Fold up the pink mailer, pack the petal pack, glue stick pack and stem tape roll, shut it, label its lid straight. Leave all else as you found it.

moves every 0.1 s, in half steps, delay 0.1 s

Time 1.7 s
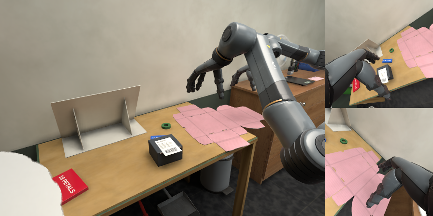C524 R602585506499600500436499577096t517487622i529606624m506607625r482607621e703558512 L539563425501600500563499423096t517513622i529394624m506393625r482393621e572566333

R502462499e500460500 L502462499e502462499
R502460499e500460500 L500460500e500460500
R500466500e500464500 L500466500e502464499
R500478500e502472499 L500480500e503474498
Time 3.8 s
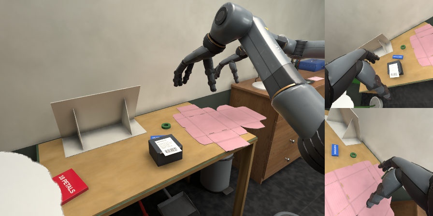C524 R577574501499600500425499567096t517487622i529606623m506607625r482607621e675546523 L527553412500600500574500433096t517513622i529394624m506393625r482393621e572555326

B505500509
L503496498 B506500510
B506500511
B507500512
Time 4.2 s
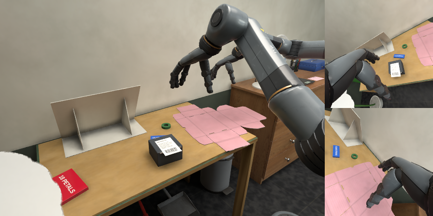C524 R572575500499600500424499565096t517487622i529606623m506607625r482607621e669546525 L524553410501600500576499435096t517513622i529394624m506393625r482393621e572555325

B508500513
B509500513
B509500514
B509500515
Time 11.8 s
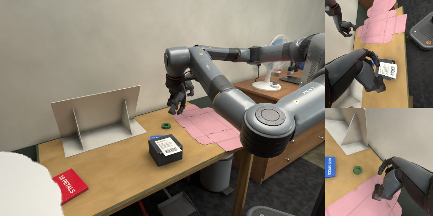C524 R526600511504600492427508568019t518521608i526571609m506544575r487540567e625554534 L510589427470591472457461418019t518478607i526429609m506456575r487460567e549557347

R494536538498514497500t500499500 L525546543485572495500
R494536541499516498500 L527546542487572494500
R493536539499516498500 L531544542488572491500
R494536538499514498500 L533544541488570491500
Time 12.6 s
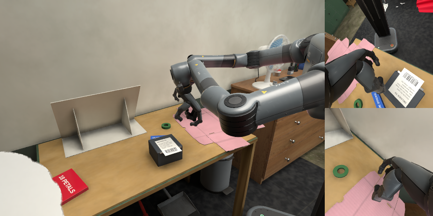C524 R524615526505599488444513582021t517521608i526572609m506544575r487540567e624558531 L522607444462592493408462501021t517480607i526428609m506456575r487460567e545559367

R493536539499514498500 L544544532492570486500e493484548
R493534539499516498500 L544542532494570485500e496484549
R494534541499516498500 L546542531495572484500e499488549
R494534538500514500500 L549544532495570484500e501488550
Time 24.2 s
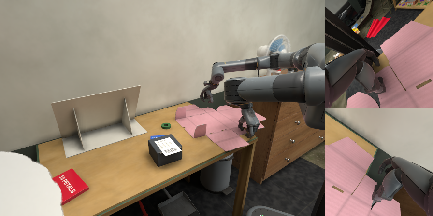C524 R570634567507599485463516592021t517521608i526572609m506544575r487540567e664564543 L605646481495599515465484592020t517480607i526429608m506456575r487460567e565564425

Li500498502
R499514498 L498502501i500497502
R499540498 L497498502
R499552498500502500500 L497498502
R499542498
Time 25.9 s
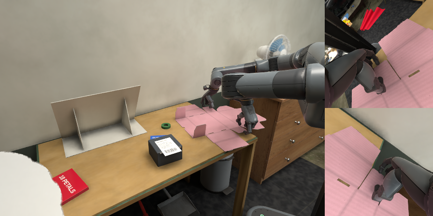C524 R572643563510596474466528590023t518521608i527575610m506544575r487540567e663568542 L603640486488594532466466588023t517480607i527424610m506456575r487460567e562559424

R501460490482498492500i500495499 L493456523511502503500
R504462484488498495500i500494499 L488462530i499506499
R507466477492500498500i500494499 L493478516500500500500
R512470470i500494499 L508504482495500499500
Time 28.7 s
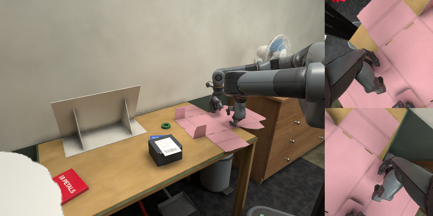C524 R581638537523575438473566570019t517521608i526569608m506544575r487540567e665570541 L593639511476575562474433570020t517480607i526431609m506456575r487460567e564558426

R493436520504500500500i501505502 L508432479495500499500i500496501
R486402536515500505500 L512400465485500495500
R481396543524498509500i500501500 L518398455476500491500i500499500e484448493
R465410551528498512500i500499500 L512410437472500488500i500501499e478452483
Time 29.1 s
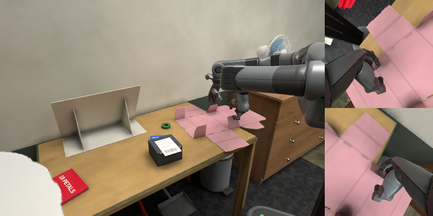C524 R579622543521581446471558576022t517521608i526574610m506544575r487540567e666562544 L596622505479581555471442576022t517480607i526427610m506456575r487460567e560549424

R438430560524500509500i500499499 L495428415475500489500
R414452564523500507500 L482452397475500489500
R402476566527500510500 L475476385471500489500
R402494566530500512500 L474492381470500488500
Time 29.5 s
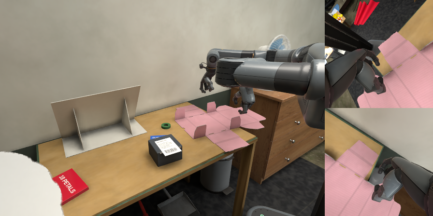C524 R562611558515591461467541585021t517520608i526572609m506544575r487540567e653559544 L593612484486591539468459585021t517480607i526428609m506456575r487460567e551544413

R404500570530500512500 L476500380468498489500e466498434
R409520567529500511500 L478520388471498489500e474504439
R418554557527500510500 L481552400474500492500e480520447
R437588543518500508500e439534466 L484586421482500492500e488538460
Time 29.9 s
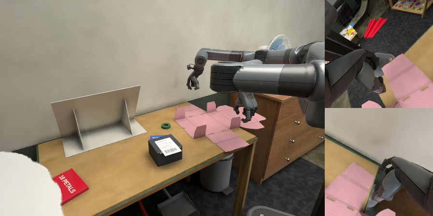C524 R545614571509597478465524591021t517520608i526572609m506544575r487540567e640559541 L589615462492597522465477591021t517480607i526428609m506456575r487460567e546544402

R458612531510500506500e449544465 L490610448488500495500e499550478
R479600519506500503500 L495594471e503544494
R492552507 L500546488
L501508497500500500500
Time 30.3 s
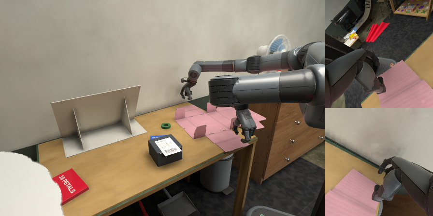C524 R537634577507599485465517592021t517520608i526572609m506544575r487540567e627566533 L587634452495599515465484592021t517480607i526428609m506456575r487460567e545554397

hold
hold
L500500500
hold
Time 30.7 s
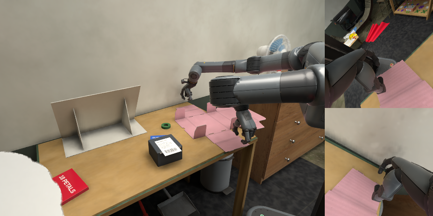C524 R537634577506599485465516592021t517520608i526572609m506544575r487540567e627567533 L587634452495599515465484592021t517480607i526428609m506456575r487460567e545554397

R498502501
hold
hold
hold
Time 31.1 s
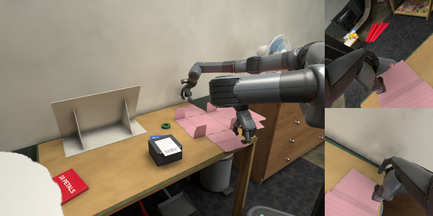C524 R537634577506599485465516592021t517520608i526572609m506544575r487540567e627567533 L587634452495599515465484592021t517480607i526428609m506456575r487460567e545554397

R499504498
R494524494501498502500
R489544490501494502500 L500500500
R492548491
R495538496
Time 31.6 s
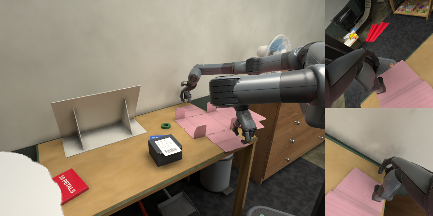C524 R536639576506599486463516592021t517520608i526572609m506544575r487540567e625568532 L587634452495599515465484592021t517480607i526428609m506456575r487460567e545554397

R500526500
R500518500
R500512500
R502510499i500500501
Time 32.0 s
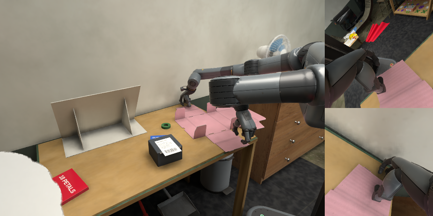C524 R535645575505599486462515591021t517520608i526572608m506544575r487540567e623570529 L587634452495599515465484592021t517480607i526428609m506456575r487460567e545554397

hold
R502508499
Ri500501502
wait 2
R503504498498500497500i500503502 L497528499500498500500
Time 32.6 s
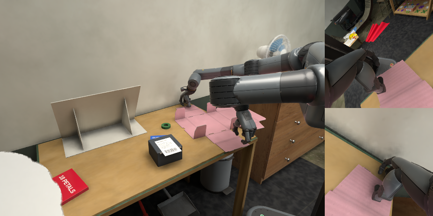C524 R535646576505599486462515592020t517521608i526571608m506544575r487540567e623570529 L587634452495599515465484592021t517480607i526428609m506456575r487460567e545554397

R503502498 L496556498
R503502498498502497500i500503502 L496554498500498500500
L499538498500498500500
L499524498
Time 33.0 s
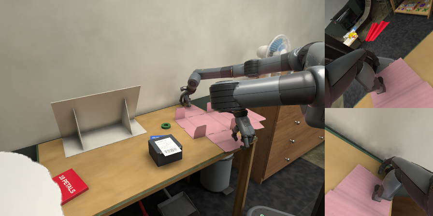C524 R535645575506599486463515592021t517521608i526572609m506544575r487540567e623570529 L587643451495599515464484592021t517480607i526428609m506456575r487460567e546559397

L498516501
R505506493 L496508509
R508506486 L494504517
R511508480 L493502520
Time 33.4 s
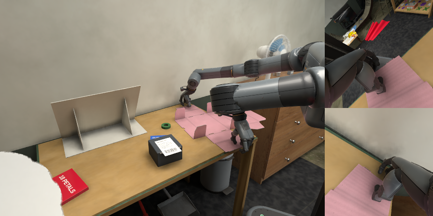C524 R536645574506599486463515592022t517521608i526574610m506544575r487540567e625570530 L586647452494599514463484592021t517480607i526428609m506456575r487460567e547561398

R510508478496500498500 L492500518
R509504483490500494500i500498501 L494494510506500503500
R505496493481500490500i500498500 L498488504513500506500
R502484496474500487500i500496500 L498480501519500510500i500501500
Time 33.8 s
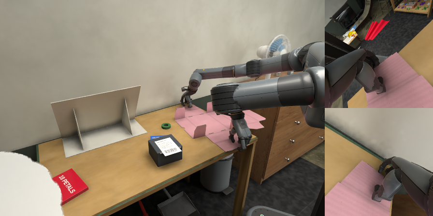C524 R537644572506598484464518591023t517520608i527576610m506544575r487540567e626571531 L585646455494599516463483591022t517480607i526427609m506456575r487460567e547561399

R502470496469500486500i500495499 L498470501524500509500i500502500
R503460489475498489500i500494498 L499460505526500508500i500504500
R505458481483498494500i500493498 L494456510521500508500
R508462474i499491498 L490456519516500507500i499506499e494470494
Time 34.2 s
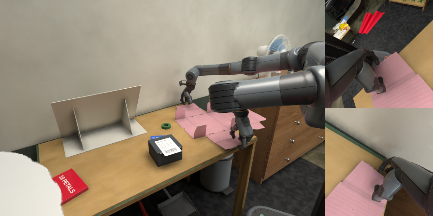C524 R538639571514593466466537586024t517520608i527577611m506544575r487540567e618566528 L585640456488594531465467587023t517480607i527424610m506456575r487460567e544557393

R511468471i499489497 L489458529i499508499
R513474467 L484464537i499508498
R516482460i499491498 L482470541i499508499
R519490457 L481480546i499507500
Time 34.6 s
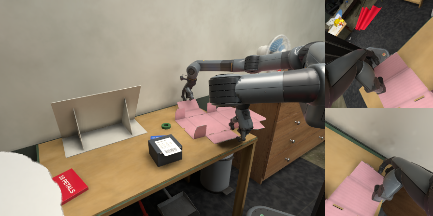C524 R539630566515592463466540585021t517520608i526572608m506544575r487540567e624565532 L583631460485592537466460585022t517480607i526426608m506456575r487460567e543551393

R518494459496500498500 L481488543
R511496475i500499501 L488494528i500502500
Ri500500501 Li500501500
R502500496i500501501 L498500501i500499500
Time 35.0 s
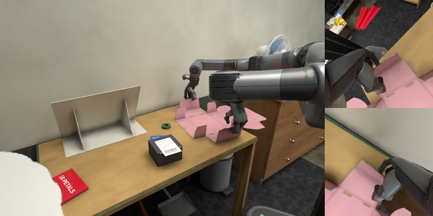C524 R542628559515591462466541585019t517521608i526568608m506544575r487540567e631566535 L580628468485592537466460585019t517480607i526432608m506456575r487460567e544550397

hold
Ri500501501 Li500498500
Rt500503500i500499500 Lt500498500i500500501
Rt500505500i500499500 Lt500496500
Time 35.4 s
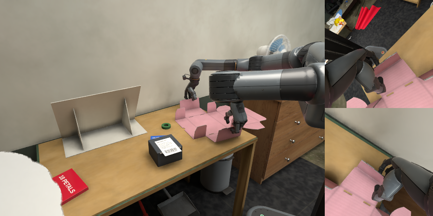C524 R543628558516591462466541585020t517521608i526569609m506544575r487540567e631566535 L580628468485592537466460585020t517480607i526430609m506456575r487460567e544550397

R497502499503500501500t500505500i500499500 L499502498498500501500t500496500i500500501
Rt500504500i500500499 L497504499497500499500t500496501i500500499
R496504498503500501500i500500499 L497504499496500498500t500497500i500500499
R496504498504500502500t500502500i500500501 L497504499496500498500
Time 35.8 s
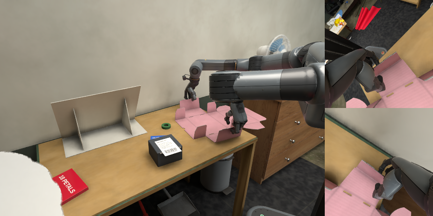C524 R542628558515592463466540585014t518526608i526569609m506544575r487540567e631566535 L579628468485592536465461585016t517475608i526429609m506456575r487460567e545550398

R496504498505498501500t500502500i500500501 L497504499497500499500t500498500
R497504499 L496504498497500499500
R497504499503500501500t500502500 L496504498497500499500t500498500
R497504499 L497504499496500498500
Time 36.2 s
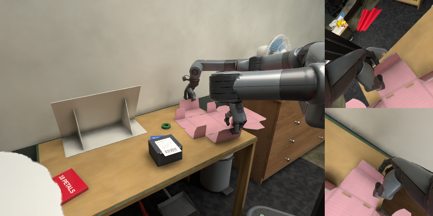C524 R542629558515593466465537586013t518528608i526570609m506544575r487540567e631567535 L579629467486593534465463586014t517473608i526429609m506456575r487460567e545551398

R497504499503500501500t500502500 L497504499
R497504499503500501500 L497502499497500499500t500499500
L499502498t500499500
R499502498501500502500 L500502500t500499500
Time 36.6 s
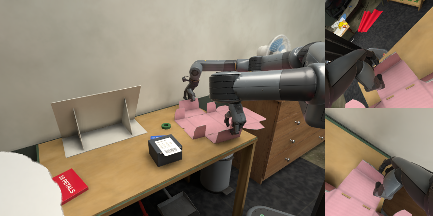C524 R541630559514593467465536587011t518530608i526570609m506544575r487540567e631567535 L579629467487594532465465587012t518472608i526429609m506456575r487460567e545551398

Rt500498499i500497499r500500499 Lt500501500
R500500500t500502497i499493497m500500498r500500497 Lt500500499i500503499m500500499r500500499
Rt501508496i499489495m500500497 Lt500495498i499508498m500500497r500500497
Rt501511495i499487494m500500497r500500497 Lt501490496i499512496
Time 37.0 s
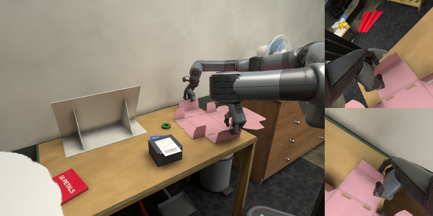C524 R541630558514594468465535587010t518530607i526568609m506544574r487540566e631567535 L579630467487594532465466587012t518471607i526429609m506456575r487460567e545551398

Rt501509497i499489495m500500497r500500497 Lt501489495i499513494m500500497r500500497
Rt501506498m500500497r500500497 Lt501491496m500500497r500500497
Rt501507498i500492497m500500497r500500497 Lt501492498i499509497m500500497r500500497
Rt501508498i499491497m500500497r500500497 Lt501494499m500500497r500500497
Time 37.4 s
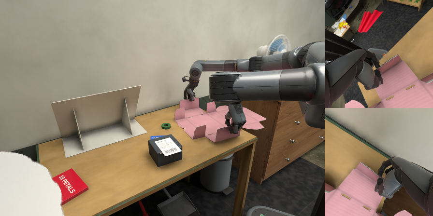C524 R541630559514594468465535587000t519540603i525559605m506544569r487540562e631567535 L579630467487594532465466587000t518461603i525441604m506456570r487460563e545551398

Rt501508497i499489496m500500497 Lt501493498i499509498m500500497r500500497
Rt501509496i499488495m500500497r500501497 Lt501491497i499511496m500500497
Rt501510495i499487494 Lt501490496i499513495m500500497r500499498
Rm500501498 Lt501489495i499513494r500499498
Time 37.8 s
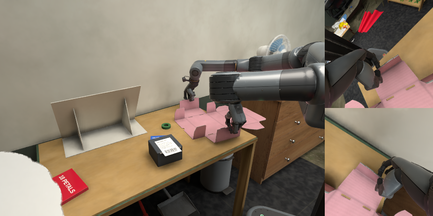C524 R541630559513594468465535587000t519540604i525558606m506544565r487541559e631567535 L579630467487594532465466587000t518459605i525441606m506456566r487460559e545551398

Rr500501499 Lm500499498
Rt501511495 Li499513493r500499499
R503486494497498499500r500501499 L499484505t502489494
R506460490494498497500 L496458509505502501500r500499499
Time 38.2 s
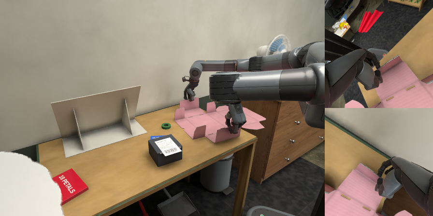C524 R541629559513594468465535587000t518541605i525558607m506545564r486542556e631566536 L579629467487594531464466587000t518459605i525441607m506455563r487458557e545551398

R508442482494498497500 L492442518507502505500
R511442471494498497500e510488508 L490440527507500505500
R515448461491500496500 L484446537508500502500
R518458455491500496500 L481454546508502502500
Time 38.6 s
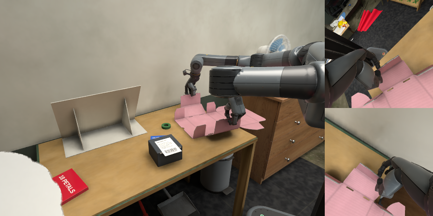C524 R543618554515592465466538586000t518540606i525558607m506545563r486543556e633564537 L577618471485592535465462585000t518459606i525441607m506455563r486457556e545546398

R522468450491498496500 L477466553507502505500
R523480445491498496500 L474478559507502505500
R524490442491498496500 L479488552509500504500
R523498440491498496500 L485494534509500504500
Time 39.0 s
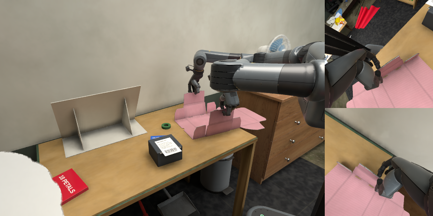C524 R547611543516590460467543584000t518539606i525558607m506545563r486543556e637563539 L572612483484590540466457584000t518460606i525441607m506455563r486457556e546544403

R518502436491498496500t502513492 L494496497507500505500
R512502433 L503498457e483488459
R506502431497496499500 L507500433503500501500
R504502431499496498500 L510500429t502487492i499514492
